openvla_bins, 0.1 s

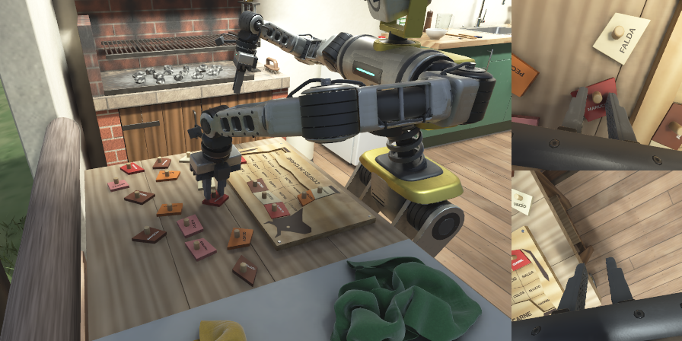R -63 -272 1217, -24 87 42, -16 -46 87, 25. L -104 54 915, -12 76 65, 87 -24 44, 25. Base. Camera 498, 0 -88 -47

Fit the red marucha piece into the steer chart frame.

128 128 128 128 128 128 59 128 128 128 127 128 129 59 128 128 128
